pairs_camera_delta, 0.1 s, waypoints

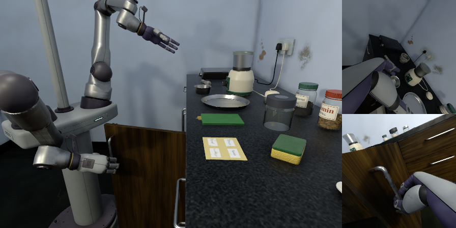R -248 204 845, 33 24 91, 92 10 -37, 0, tips 17 46 136, 23 56 136, 5 60 137, -13 60 133. L 5 -360 992, 80 54 -25, -36 10 -93, 106, tips 17 12 136, 28 -115 137, 6 -116 138, -18 -116 134. Camera 1129, -2 -94 -34

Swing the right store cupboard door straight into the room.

R: position x=-4 y=+22 z=-56 rotation rx=+1.6 ry=+3.2 rz=+0.6 thumb thumb_x=+3 thumb_y=+21 thumb_z=-9 index index_x=-1 index_y=-10 index_z=-5 middle middle_x=+0 middle_y=-6 middle_z=-4 ring ring_x=+0 ring_y=-5 ring_z=-1 | L: position x=+0 y=+0 z=+0 rotation rx=+0.1 ry=-0.4 rz=+0.2
